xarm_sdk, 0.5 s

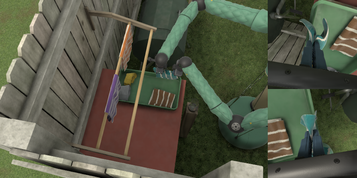R 759 -501 167, -3 -15 -99, -58 -80 14, 5. L 672 -434 173, 16 -28 -95, 59 79 -13, 4. Base. Camera 1178 288 1820, -10 -40 -91, -91 41 -8
right.set_servo_cartesian([759.2, -500.6, 167.0, 171.9, -3.9, -35.5])
right.set_gripper_position(35)
left.set_servo_cartesian([672.1, -433.6, 172.6, -172.0, 17.0, 145.6])
left.set_gripper_position(28)
base.move(0.0, 0.0, 0.0)

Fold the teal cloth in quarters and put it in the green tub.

right.set_servo_cartesian([715.8, -559.4, 165.7, 179.6, -4.2, -36.1])
right.set_gripper_position(51)
left.set_servo_cartesian([627.4, -493.4, 170.3, -179.9, 17.2, 144.4])
left.set_gripper_position(8)
base.move(0.1, 0.1, 0.0)
